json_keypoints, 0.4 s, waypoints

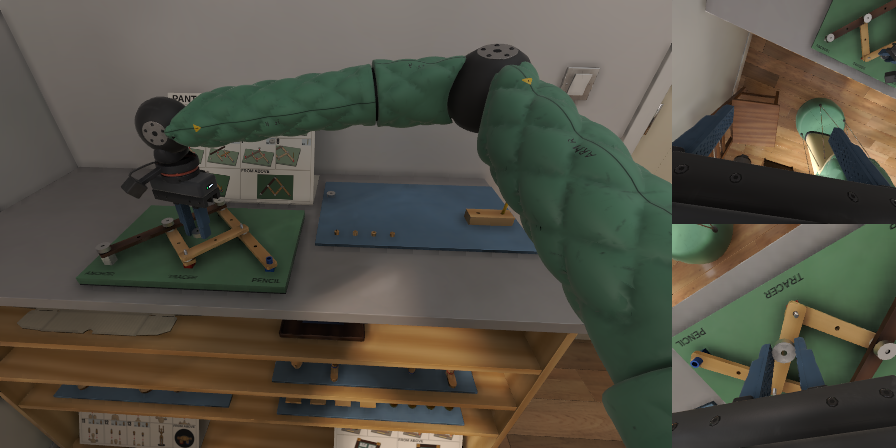R 688 212 97, -1 0 -100, 41 91 -1, 25. L 548 543 485, 0 0 -100, 0 -100 0, 110. Base. Head -6 34. Camera 149 -3 465, 82 -10 -57, -11 -99 1
{"right": {"points": [689.7, 212.7, 217.2, 679.1, 191.8, 97.4, 697.4, 232.7, 97.0]}, "left": {"points": [548.4, 543.5, 604.8, 548.1, 478.4, 484.8, 548.1, 608.4, 484.7]}, "base": [0.0, 0.0, 0.000], "head": [-0.112, 0.594]}

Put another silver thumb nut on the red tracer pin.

{"right": {"points": [684.4, 238.8, 211.1, 679.8, 228.6, 91.2, 686.2, 247.8, 91.0]}, "left": {"points": [548.4, 542.7, 605.0, 548.2, 477.6, 485.1, 548.2, 607.6, 484.9]}}
